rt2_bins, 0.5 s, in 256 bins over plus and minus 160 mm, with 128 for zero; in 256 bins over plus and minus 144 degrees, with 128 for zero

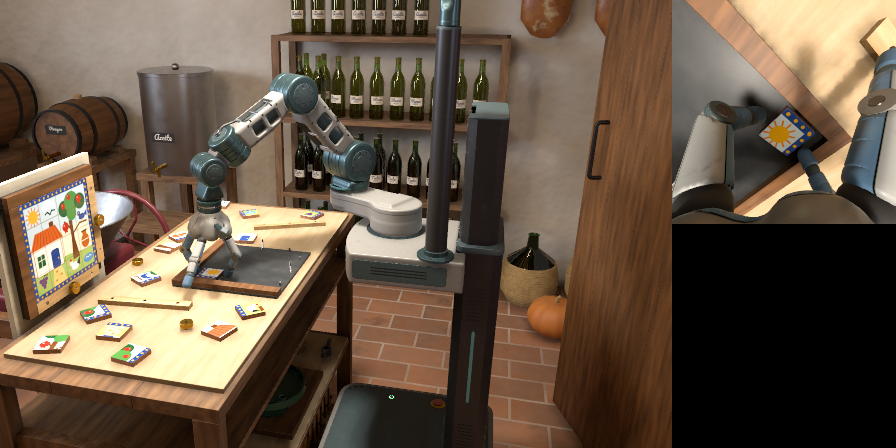R 491 246 860, 5 0 -100, 100 -1 5, 66, tips 0 -44 157, 128 0 134, 0 41 157, -124 0 138. Base. Camera -147 1546 1510, 22 -91 -35, -97 -23 0

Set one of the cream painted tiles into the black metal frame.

0 144 128 133 128 121 128 128 128 128 128 127 128 129 128 126 128 128 128 128 128 128 128
